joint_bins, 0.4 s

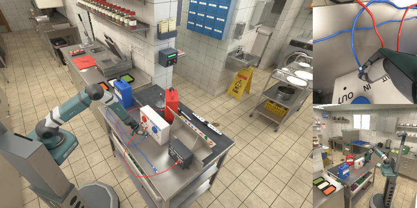R joints 42 56 101 -8 -128, 479 -432 63, 22 -84 -50, 34 54 -77, 5, tips 15 32 124, 16 57 126, 6 45 62. Torso joints 812. Base. Camera -339 -803 1138, 72 26 -64, 34 -94 1

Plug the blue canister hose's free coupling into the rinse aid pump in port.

127 132 109 155 129 0 128 128 128 128 128 128 128 128 128 128 128 128 128
